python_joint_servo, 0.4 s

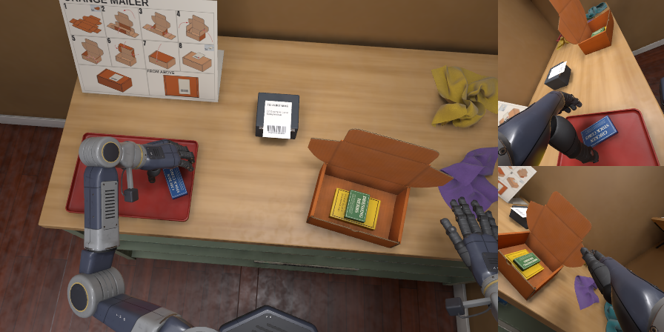R joints 58 68 -49 119 62 -88 22, 481 -203 1067, 25 9 -97, 91 32 26, 28, tips 55 104 75, 27 143 97, 5 150 106, -18 144 97, -40 123 85. L joints 80 70 -57 71 92 -96 -60, 439 480 953, 0 0 -100, -68 73 0, 89, tips 15 5 124, 21 -98 126, 4 -100 125, -13 -101 122, -28 -101 104. Torso joints 530. Base. Camera 191 168 1941, 32 12 -94, 37 -93 1
right.servo_j([1.006, 1.179, -0.862, 2.072, 1.076, -1.533, 0.380])
right.gripper.move(0.028)
right.move_thumb(0.055, 0.104, 0.075)
right.move_index(0.027, 0.143, 0.097)
right.move_middle(0.005, 0.150, 0.106)
right.move_ring(-0.018, 0.144, 0.097)
right.move_little(-0.040, 0.123, 0.085)
left.servo_j([1.399, 1.224, -0.988, 1.237, 1.609, -1.673, -1.051])
left.gripper.move(0.089)
left.move_thumb(0.015, 0.005, 0.124)
left.move_index(0.021, -0.098, 0.126)
left.move_middle(0.004, -0.100, 0.125)
left.move_ring(-0.013, -0.101, 0.122)
left.move_little(-0.028, -0.101, 0.104)
torso.move(0.530)
base.move(0.000, 0.000, 0.000)

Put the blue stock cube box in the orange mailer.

right.servo_j([1.006, 1.182, -0.860, 2.071, 1.078, -1.534, 0.380])
right.move_middle(0.005, 0.153, 0.102)
right.move_ring(-0.018, 0.145, 0.098)
right.move_little(-0.040, 0.124, 0.084)
left.servo_j([1.425, 1.130, -1.055, 1.208, 1.560, -1.598, -1.149])
left.gripper.move(0.061)
left.move_thumb(0.015, -0.010, 0.124)
left.move_index(0.021, -0.085, 0.125)
left.move_middle(0.004, -0.087, 0.126)
left.move_ring(-0.013, -0.086, 0.122)
left.move_little(-0.028, -0.087, 0.109)
torso.move(0.529)
